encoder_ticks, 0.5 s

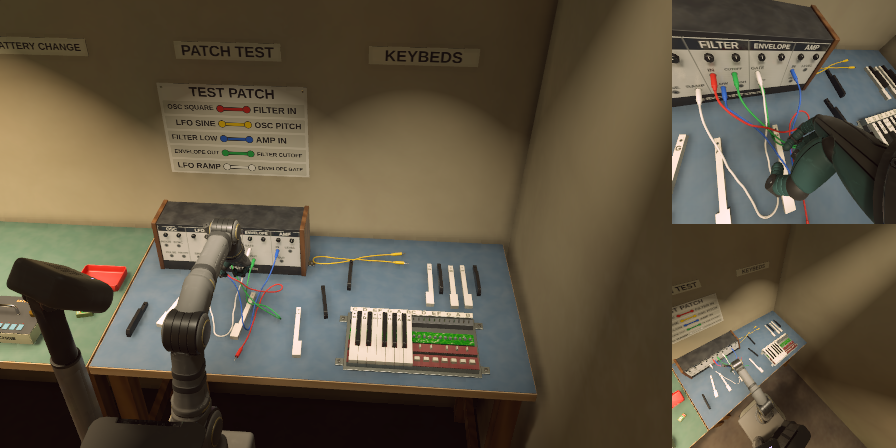R joints 8 3 5 87 -1 71 56, 482 4 136, -4 49 -87, 58 -70 -42, 11, tips 14 23 91, 14 56 91, 6 36 62. Torso joints 378. Base. Camera -794 -384 1244, 81 6 -58, 7 -100 0
2140,2082,2106,3042,2033,2858,2688,11,14,23,91,14,56,91,6,36,62,378,0,0,2048

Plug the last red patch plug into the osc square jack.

2249,2103,2047,3112,2317,2985,1926,10,14,23,91,14,56,91,6,36,62,378,0,0,2048
